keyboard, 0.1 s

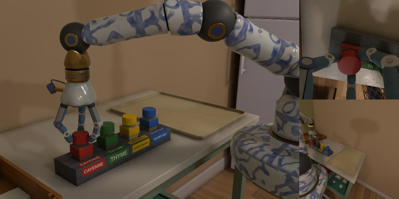R -179 336 775, -2 100 1, 84 1 54, 43, tips 0 -28 146, 28 10 146, -23 19 146. Base. Camera 444, 0 29 96, 100 0 0

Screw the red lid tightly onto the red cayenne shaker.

> z11 thumb 0 -4 0 index 0 2 0 middle -2 -1 0
